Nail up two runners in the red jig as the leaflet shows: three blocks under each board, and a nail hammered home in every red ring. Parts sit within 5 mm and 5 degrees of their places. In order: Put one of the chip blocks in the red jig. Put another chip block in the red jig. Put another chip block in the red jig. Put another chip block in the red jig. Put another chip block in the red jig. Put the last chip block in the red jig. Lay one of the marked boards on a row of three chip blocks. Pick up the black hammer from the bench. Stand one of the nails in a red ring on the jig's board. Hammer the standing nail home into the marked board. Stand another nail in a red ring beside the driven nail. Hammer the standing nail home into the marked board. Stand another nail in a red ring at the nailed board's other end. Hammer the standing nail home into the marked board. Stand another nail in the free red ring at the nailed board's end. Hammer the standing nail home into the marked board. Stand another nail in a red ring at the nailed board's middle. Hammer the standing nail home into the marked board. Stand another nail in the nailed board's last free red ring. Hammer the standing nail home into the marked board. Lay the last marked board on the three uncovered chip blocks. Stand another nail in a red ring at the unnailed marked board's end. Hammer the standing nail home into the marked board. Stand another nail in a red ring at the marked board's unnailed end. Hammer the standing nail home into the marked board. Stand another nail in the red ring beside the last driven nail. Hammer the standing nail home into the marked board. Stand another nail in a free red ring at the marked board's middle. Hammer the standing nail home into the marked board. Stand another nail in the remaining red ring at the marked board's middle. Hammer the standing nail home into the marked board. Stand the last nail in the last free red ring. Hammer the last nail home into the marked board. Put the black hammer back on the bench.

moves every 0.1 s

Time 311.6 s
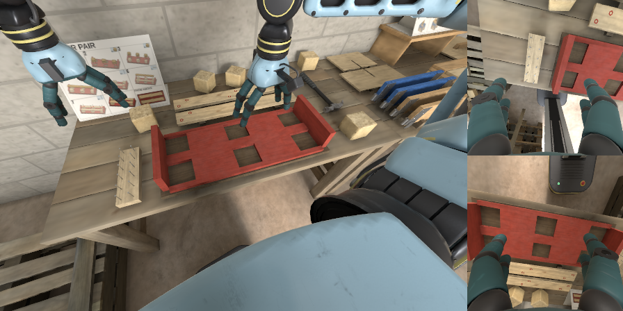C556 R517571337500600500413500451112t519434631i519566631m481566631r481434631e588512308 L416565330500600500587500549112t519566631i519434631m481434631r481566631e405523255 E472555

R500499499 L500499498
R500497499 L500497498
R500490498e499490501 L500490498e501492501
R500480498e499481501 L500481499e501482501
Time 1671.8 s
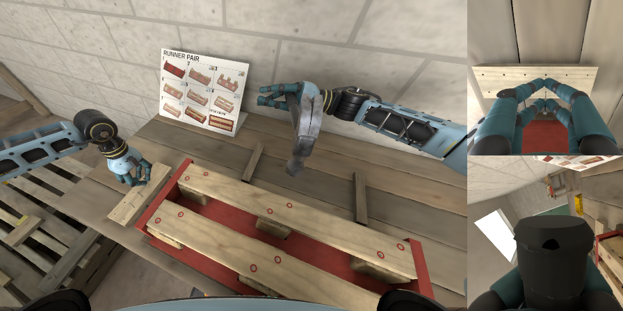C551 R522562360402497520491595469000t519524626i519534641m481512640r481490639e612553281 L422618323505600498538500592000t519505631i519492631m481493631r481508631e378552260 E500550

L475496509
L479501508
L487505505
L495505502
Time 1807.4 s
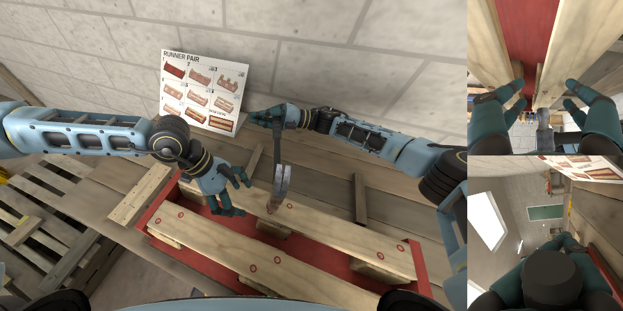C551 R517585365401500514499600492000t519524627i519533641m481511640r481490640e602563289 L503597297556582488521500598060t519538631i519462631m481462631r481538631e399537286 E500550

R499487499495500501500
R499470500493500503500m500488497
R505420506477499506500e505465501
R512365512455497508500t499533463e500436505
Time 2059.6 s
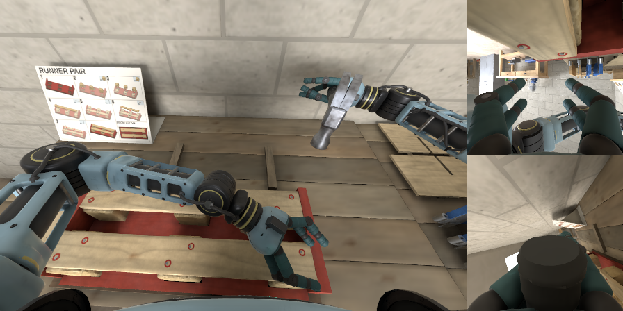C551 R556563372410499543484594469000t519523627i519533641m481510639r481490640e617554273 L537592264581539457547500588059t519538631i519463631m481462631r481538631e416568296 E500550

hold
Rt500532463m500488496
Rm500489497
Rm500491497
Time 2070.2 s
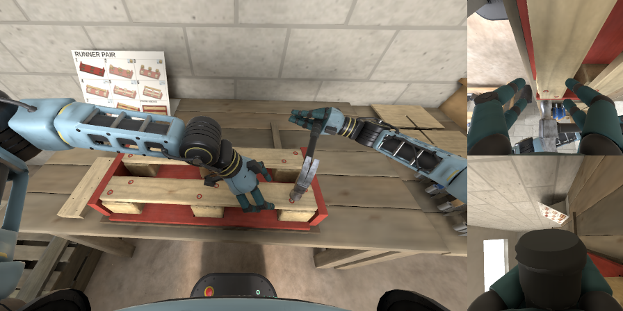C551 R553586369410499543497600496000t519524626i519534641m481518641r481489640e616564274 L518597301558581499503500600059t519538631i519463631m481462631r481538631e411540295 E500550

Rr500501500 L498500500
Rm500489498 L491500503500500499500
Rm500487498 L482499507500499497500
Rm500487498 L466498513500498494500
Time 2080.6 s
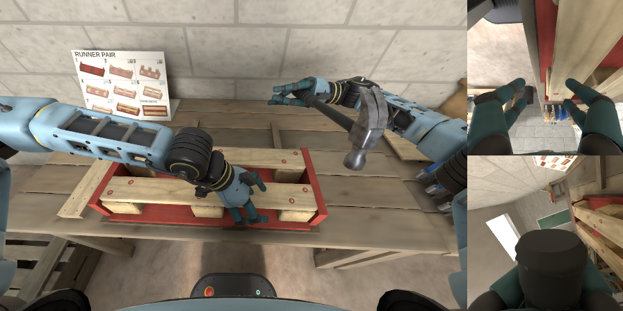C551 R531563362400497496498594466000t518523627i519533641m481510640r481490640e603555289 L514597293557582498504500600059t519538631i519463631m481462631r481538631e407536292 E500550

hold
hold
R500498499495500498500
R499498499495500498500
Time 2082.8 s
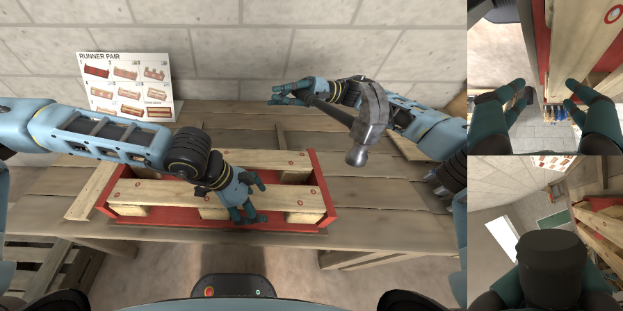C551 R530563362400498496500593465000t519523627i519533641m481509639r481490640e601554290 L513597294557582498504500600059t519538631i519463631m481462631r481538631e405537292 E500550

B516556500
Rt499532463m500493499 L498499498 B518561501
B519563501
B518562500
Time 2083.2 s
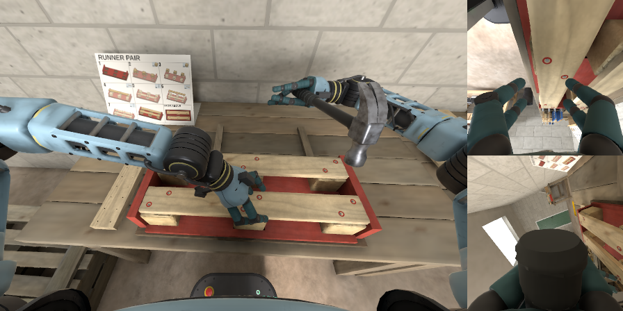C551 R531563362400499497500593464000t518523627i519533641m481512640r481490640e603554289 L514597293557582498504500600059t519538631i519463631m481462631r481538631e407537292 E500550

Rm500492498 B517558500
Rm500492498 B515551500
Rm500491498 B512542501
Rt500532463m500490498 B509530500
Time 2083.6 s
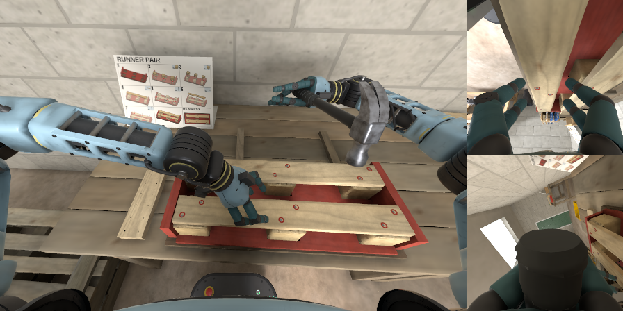C551 R531563362400499497500593464000t518523627i519533641m481514640r481490640e605554289 L514597293558582498504500600059t519538631i519463631m481462631r481538631e408537292 E500550

B505517500
Rm500488497
Rm500487497
Rm500487497
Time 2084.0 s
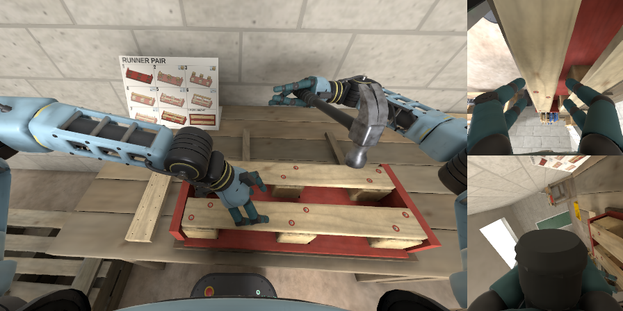C551 R531563362400499497500593464000t518523627i519533641m481511640r481490640e604554289 L514597293557582498504500600059t519538631i519463631m481462631r481538631e407537292 E500550

hold
L497500500
hold
hold
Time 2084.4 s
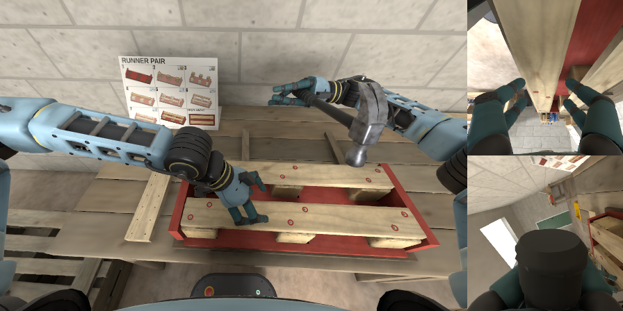C551 R531563362400499497500593464000t518523627i519533641m481510640r481490640e603554289 L514597293557582498504500600059t519538631i519463631m481462631r481538631e407537292 E500550

Rt501532463
hold
hold
hold
R498506498498500498500
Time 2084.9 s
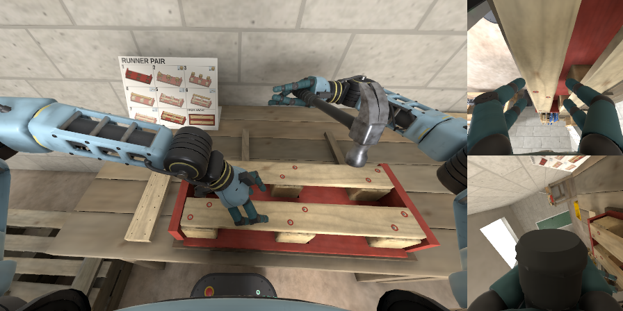C551 R531563362400499497500593464000t519523627i519533641m481510640r481490640e603554289 L514597293557582498504500600059t519538631i519463631m481462631r481538631e407537292 E500550

R498515498501500498500
R497531497506500498500t500532463
R495544497511501498500
R494554496514501498500
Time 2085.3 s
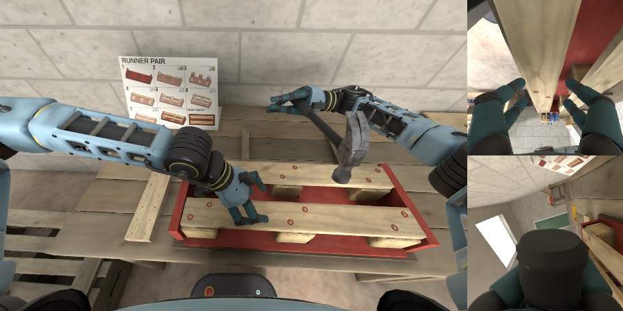C551 R530572362400499497500597474000t519523627i519533641m481510640r481490640e602559290 L514597293557582498504500600059t519538631i519463631m481462631r481538631e407537292 E500550

R494554496514501498500
R496538497508500498500
R497518498502500498500t499532463
hold
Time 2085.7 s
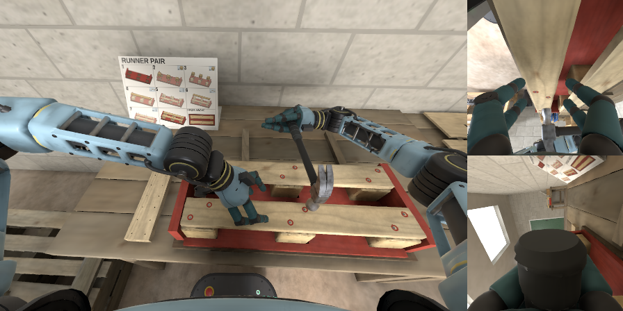C551 R529588361400499497499600492000t519523627i519533641m481510640r481490640e599567290 L514597293557582498504500600059t519538631i519463631m481462631r481538631e407537292 E500550

Rm500491498
hold
R499495498494500498500
R499480498494500499500
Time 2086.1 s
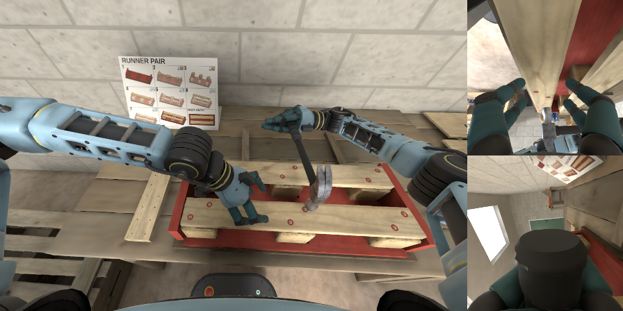C551 R529587361400499497499600491000t518523627i519533641m481512640r481490640e599566290 L514597293557582498504500600059t519538631i519463631m481462631r481538631e407537292 E500550

R499456499490500501500t500532463e507481501
R504409506474498501500e505460504
R507385510461497500500e499449508
R502452502481499499500i500446485e500480504
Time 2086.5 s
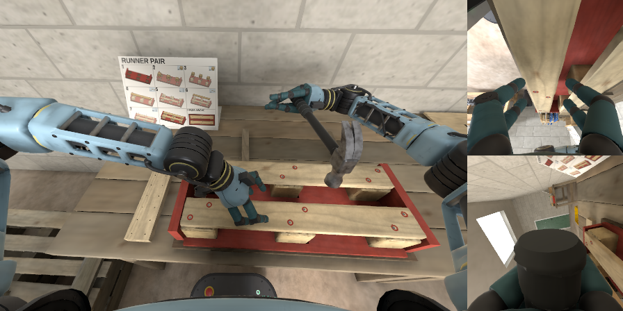C551 R530563363400496496497596472000t518523627i519533641m481512640r481490640e601556290 L514597293557582498504500600059t519538631i519463631m481462631r481538631e407537292 E500550

R492557490515502498500i500448487e498524499
R485641481543504498500i500445485m500491497e490564497
R486650480549504499500i500443484m500497499r500504499e478570498
R495557490518502499500i500441482r500500499e492527500
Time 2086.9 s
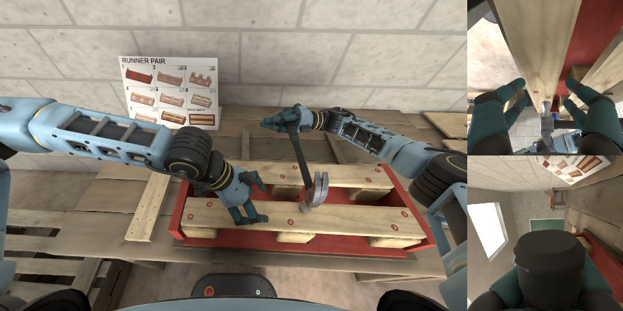C551 R527593360400497498497600506000t518524626i519534641m481506639r481491640e598570289 L514597293557582498504500600059t519538631i519463631m481462631r481538631e407537292 E500550

R504443503478499498500i500449488r500498500e510471502
R512358514452496498500i500447486m500501500r500499500e515434507
R513349514448496499500t501532464i500444485m500503501e506431509
R505439503476498498500i500473498m500497499e501472505
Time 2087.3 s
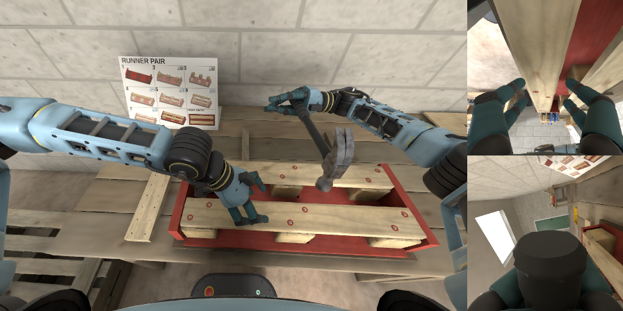C551 R530564363400497496498596472000t519524627i519533641m481512640r481489640e602557290 L514597293557582498504500600059t519538631i519463631m481462631r481538631e407537292 E500550

R493554490514501498500i500470497m500497499e498524498
R486640482544504499500i500466496m500496499r500501500e489564497
R486649480550504500500i500460495m500499500e479570497
R494555490519502500500i500456494m500498500e493526497
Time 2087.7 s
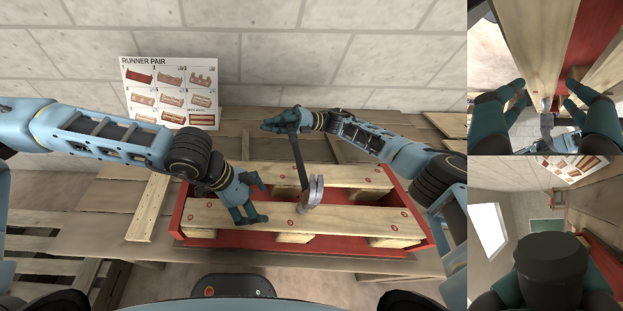C551 R527593359400497498497600505000t519527624i519539641m481513640r481489640e598570289 L514597293557582498504500600059t519538631i519463631m481462631r481538631e407537292 E500550

R503442503479499498500i500453493m500495499e511472500
R512359514452497498500i500450491m500499500e517434505
R514350514448496498500t500529465i500448490e506430508 Le500500500
R505440504476498498500i500446488m500495500e501471504
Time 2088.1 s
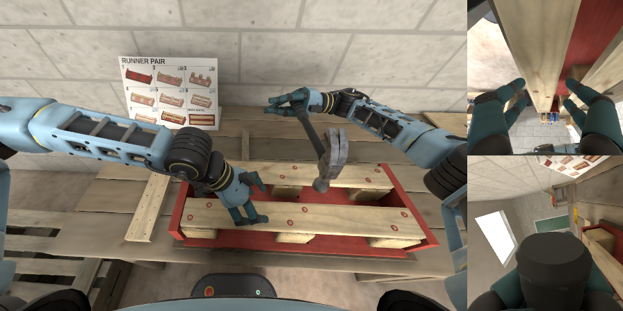C551 R530564363400497497498596472000t519526625i519537641m481517641r481490640e602557290 L514597293557582498504500600059t519538631i519463631m481462631r481538631e407537292 E500550

R494553491515501499500i500443486m500495499e497523499
R486639482544504500500t499530465i500441485m500493499e489564497
R485648480550504500500i500440484e479570496
R494556489519502499500i500440484e493527498
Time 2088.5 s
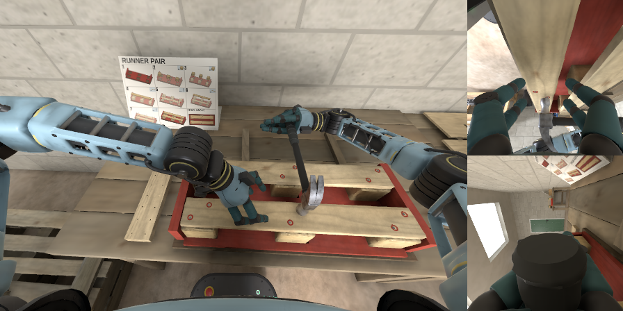C551 R527594359400496498496600505000t519525626i519535641m481515641r481490640e599570289 L514597293557582498504500600059t519538631i519463631m481462631r481538631e407536292 E500550

R504442503479499498500e511471500
R513358514452497498500i500440483m500499500e517433506
R514348515448496499500t500531464m500501500e506431509
R504439503476498498500i500441482e502472503
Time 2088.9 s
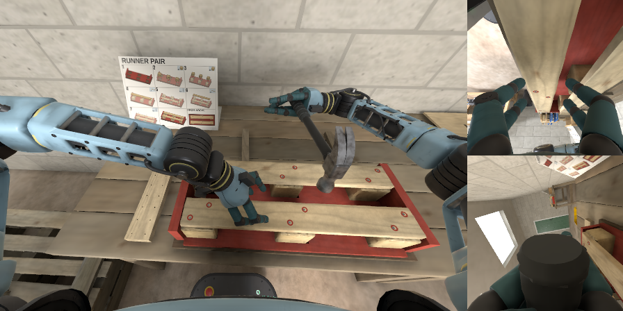C551 R530564363400497497498596472000t518524627i519533641m481518641r481490640e602557290 L514597293557582498504500600059t519538631i519463631m481462631r481538631e407536292 E500550

R493553490515501499500m500493499e497523500
R485640482544504499500m500494499e489564497
R486648480550504500500m500495499e478570498
R494556490519502499500m500498500e492527499
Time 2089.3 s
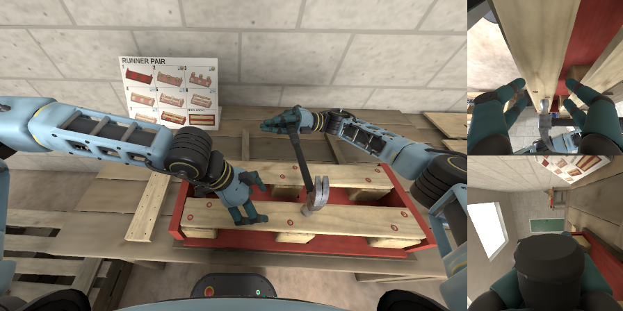C551 R527594359400497498497600505000t519524627i519533641m481515640r481490640e599570289 L514597293557582498504500600059t519538631i519463631m481462631r481538631e407536292 E500550

R503454502482499498500i500444484m500493499e509478500
R508432509473499496500i500442483m500498499e511465505
R507473508482500495500i500441482m500501500e499482508
R503507505491500495500m500494499e493497506
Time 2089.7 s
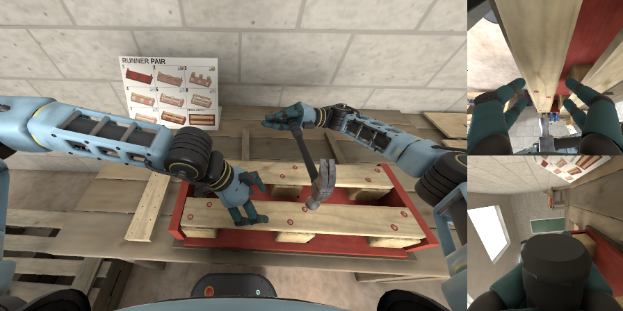C551 R528583360400498498499600492000t519524627i519533641m481515640r481490640e601565290 L514597293557582498504500600059t519538631i519463631m481462631r481538631e407536292 E500550

Rm500495499e494501505
Rm500490498
Rm500489498
Rm500489498
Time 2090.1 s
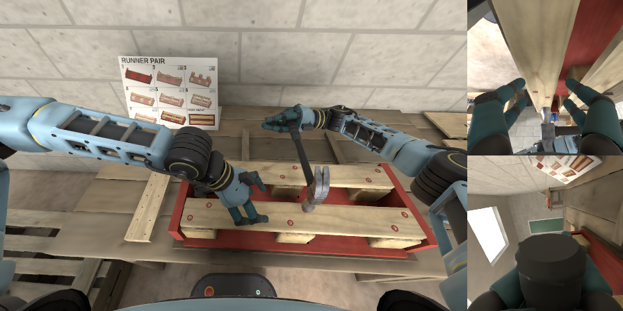C551 R529587361400500498501600491000t519524627i519533641m481515640r481490640e600565290 L514597293557582498504500600059t519538631i519463631m481462631r481538631e407536292 E500550

Rm500489498
Rm500489498
R497498498m500489498
R493498495m500492499
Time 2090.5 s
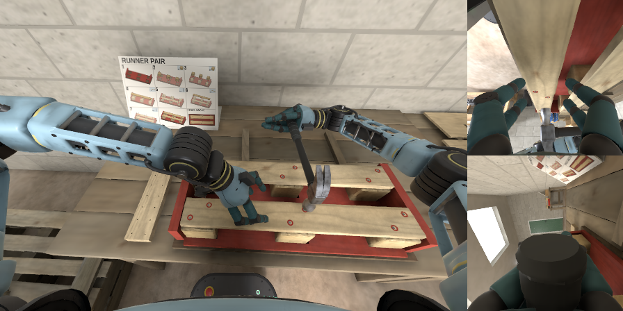C551 R529587361400500498501600491000t519524627i519533641m481513640r481490640e600565290 L514597293557582498504500600059t519538631i519463631m481462631r481538631e407536292 E500550

R486499491495498498500m500491498
R476500486495497498500m500489498
R468501482496496498500e498500502
R462501479496496498500m500488497e498499502
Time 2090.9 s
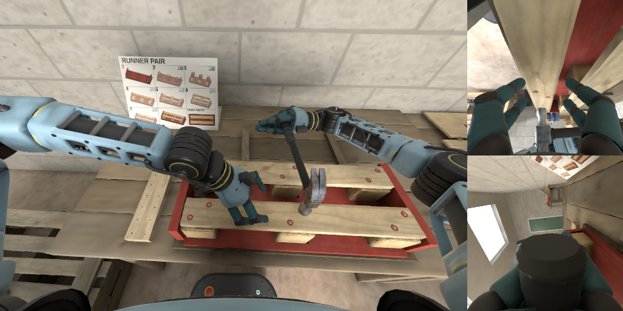C551 R522587358400501495501600491000t519524627i519533641m481514640r481490640e600566290 L514597293557582498504500600059t519538631i519463631m481462631r481538631e407536292 E500550

R467501481m500487497e498499502
R479499487m500487497e498498503
Re499498502
Rm500489497
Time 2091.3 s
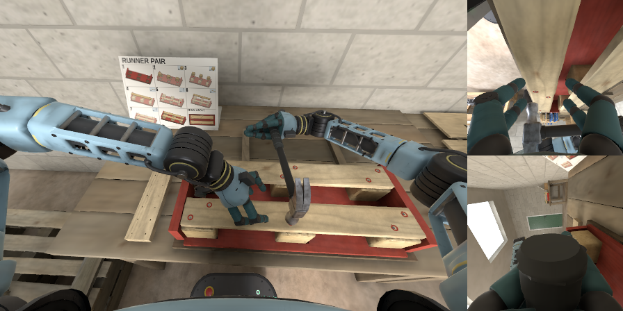C551 R514588353400501493502600491000t519524627i519533641m481511640r481490640e600566290 L514597293557582498504500600059t519538631i519463631m481462631r481538631e407536292 E500550

hold
hold
Rm500489497
R499495498
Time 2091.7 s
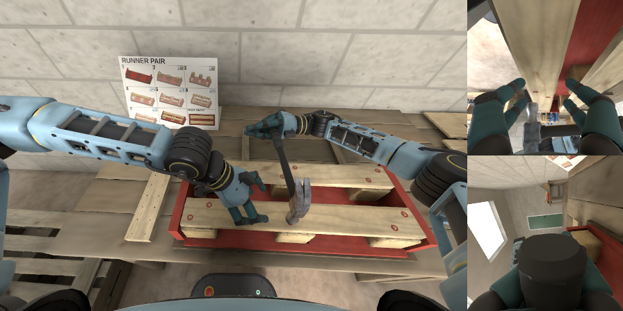C551 R514588353400501493502600491000t519524627i519533641m481508639r481490640e600566290 L514597293557582498504500600059t519538631i519463631m481462631r481538631e407536292 E500550

R499481497495499500500
R499455498490499502500e504483502
R504398507470497501500e504456504
R509366513455496498500e498438508 Le500500500
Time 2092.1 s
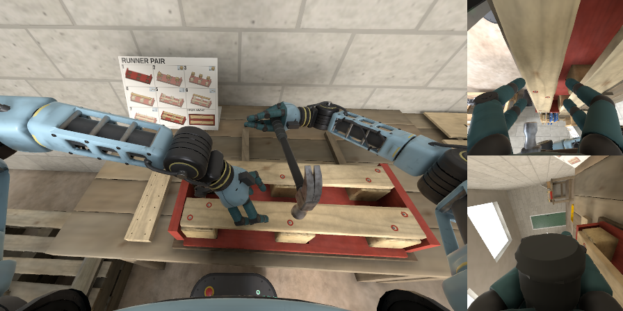C551 R514574353400497491499598483000t519523627i519533641m481509639r481490640e601561290 L514597293557582498504500600059t519538631i519463631m481462631r481538631e407536292 E500550

R503444504478498498500e499473504
R492568488519502499500m500490498e497532498
R484669478553505502500e487581494
R484681476560506503500m500502501e474589492 Le499504500
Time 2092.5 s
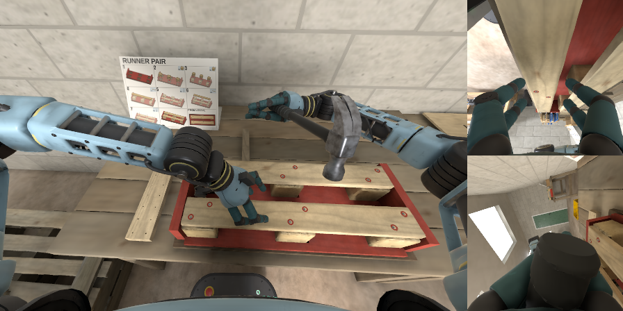C551 R513579353400497491499599488000t519524627i519533641m481502638r481488640e600564291 L514597294557582498504500600059t519538631i519463631m481462631r481538631e408536292 E500550

R493570487523503500500m500504501e492534496
R504433504475499496500i500453490m500505501e513465502
R515333517446496495500i500450488m500505501r500505499e521416508
R517320518440495496500i500447487m500501500r500503499e507414509
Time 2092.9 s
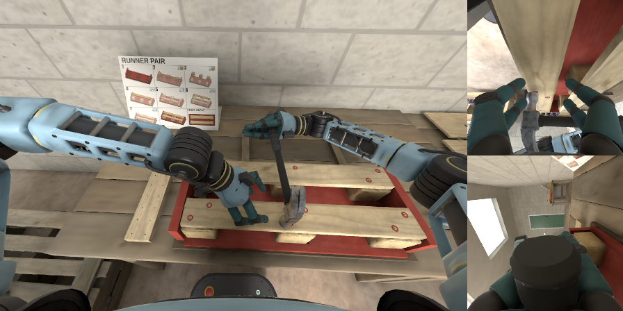C551 R513578353400497492498599487000t519524626i519534641m481519641r481489640e601563290 L514597293557582498504500600059t519538631i519463631m481462631r481538631e407537292 E500550

R506428504473497498500i500468496m500495499r500501500e502466503
R492565488519501500500i500466496m500494499e497530498
R484669478555505502500i500461495m500495499e487581495
R484679476561506503500i500456494m500497500e474589493
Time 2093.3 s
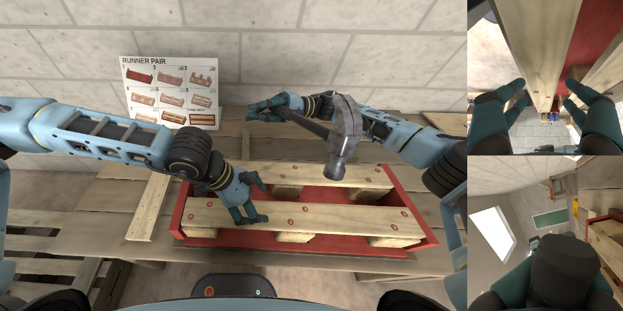C551 R513579353400497491499599487000t519527625i519539641m481511640r481489640e601563291 L514597294557582498504500600059t519538631i519463631m481462631r481538631e407537292 E500550

R494568487524503500500i500452493e492534496
R504432504477499497500i500450491e513466501
R514333517447496495500i500447490e521418507
R516320519441495496500i500444488m500498499e507415509 Le500500500
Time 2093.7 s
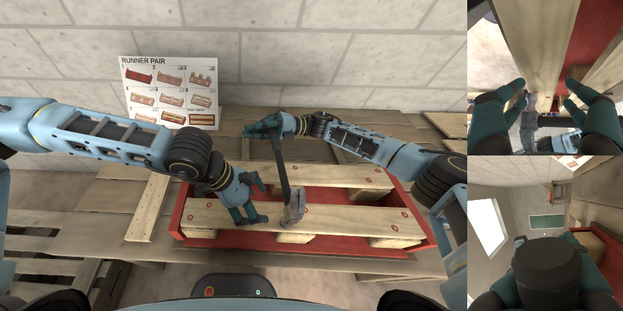C551 R513578353400498492499599487000t519525626i519536641m481522641r481489640e601563290 L514597293557582498504500600059t519538631i519463631m481462631r481538631e407536292 E500550

R506428504473497498500i500464496m500490499e501466505
R493564489519501500500i500461495m500490498e496531499
R484667478555504502500i500458494m500493498e487581494
R484678475561505503500i500453493m500498499r500498500e474588493
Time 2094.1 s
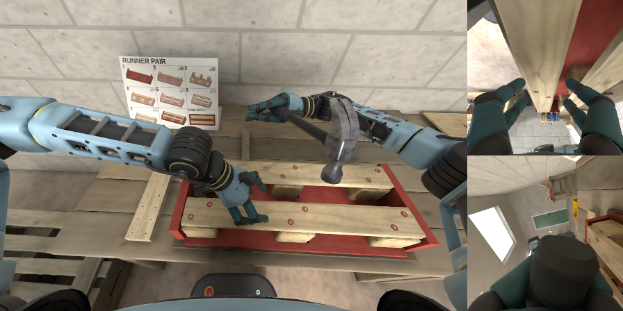C551 R514571354400498491500597477000t519526625i519538641m481510640r481489640e601564291 L514597294557582498504500600059t519538631i519463631m481462631r481538631e408536293 E500550

R494567487524503501500i500450491m500501500r500501500e492533496
R505431504477499498500i500447490e512466503
R515332518446496495500i500445488r500506499e520417509
R517320519441494496500i500442487m500498500r500504499e508413509 Le500500500
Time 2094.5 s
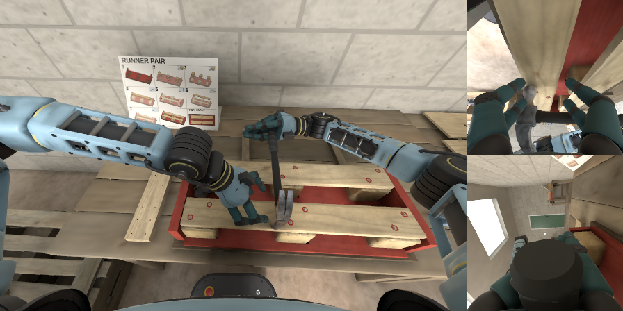C551 R513579353400498492499599487000t519525626i519535641m481521641r481489640e601563289 L514597293557582498504500600059t519538631i519463631m481462631r481538631e407536292 E500550

R506426504473497498500i500458493m500486498r500501500e502463504
R493563488520501500500i500455492e497529498
R484666478555505503500t500530465i500452491m500496500e487582494
R484677475561505503500i500448489r500499500e474590493
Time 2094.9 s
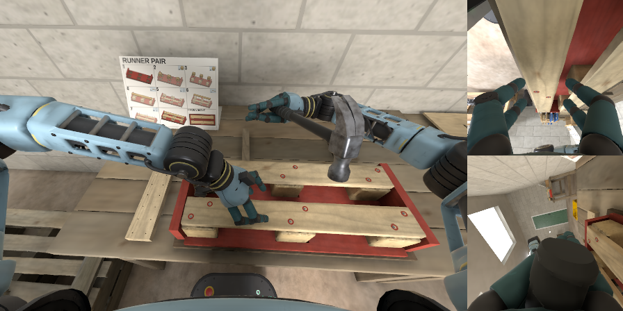C551 R514571354400498491500597477000t519526625i519537641m481509639r481489640e601563291 L514597294557582498504500600059t519538631i519463631m481462631r481538631e408536293 E500550

R493567487524503501500i500445488e491535497
R502446502481500497500i500443486e512472501
R508419510472499495500i500440485m500500499r500504499e515456506
R507463509482500494500i500440484m500498499r500503499e503476506
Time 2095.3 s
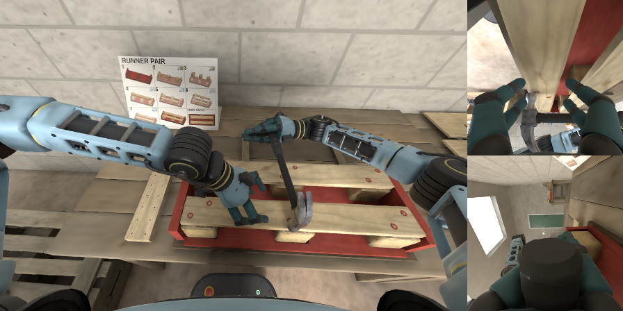C551 R513585351400498492499600494000t519524626i519534641m481518641r481487640e601566289 L514597293557582498504500600059t519538631i519463631m481462631r481538631e407536292 E500550

R503504506t500531465m500493499r500501500e494496507
R501510503i500441483m500494499r500502499e496501503
Ri500440482m500494499e498501502
Rt500531465m500492499e500497501
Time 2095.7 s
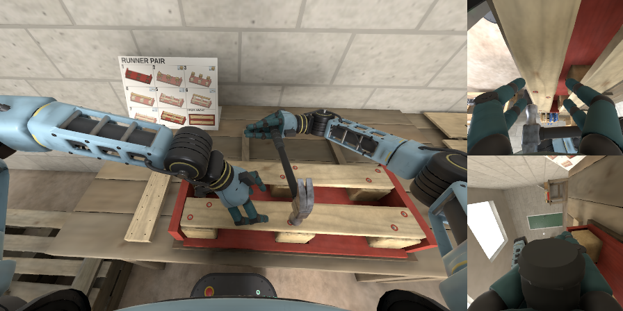C551 R514587353400501492502600490000t519524627i519533641m481518641r481489640e600566290 L514597293557582498504500600059t519538631i519463631m481462631r481538631e407536292 E500550

Rm500491498
Rm500490498
Rm500489498
R501498500 L499500501
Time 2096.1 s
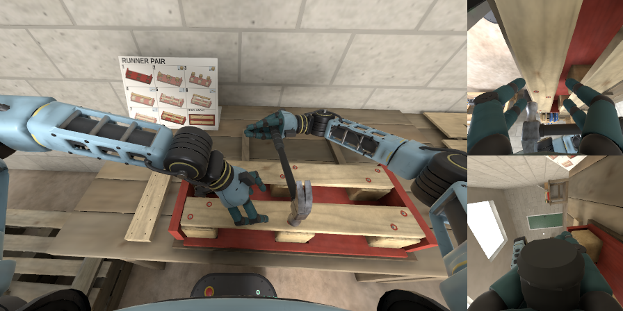C551 R514587353400501492501600491000t519524627i519533641m481515640r481490639e600566290 L514597293557582498504500600059t519538631i519463631m481462631r481538631e407536292 E500550

R508496502495502498500m500491498 L498500512
R518495506495505498500m500490498 L498500523
R533492514494510498500m500489498 L498500522
R546491520493514499500m500491499e517492488 L499500512
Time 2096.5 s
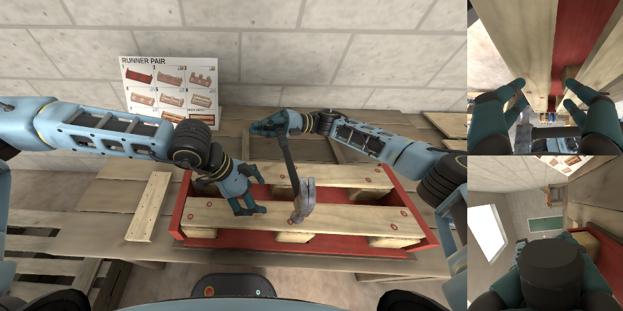C551 R519586355400501498501600490000t519524627i519533641m481513640r481490639e603565288 L513597299557582498504500600059t519538631i519463631m481462631r481538631e407538292 E500550

R555489523493516499500m500490498e518493486
R558488524493517499500m500487497e517492485
R558488524493517499500m500486497e514494488
R557488525492517499500m500487497e511493491
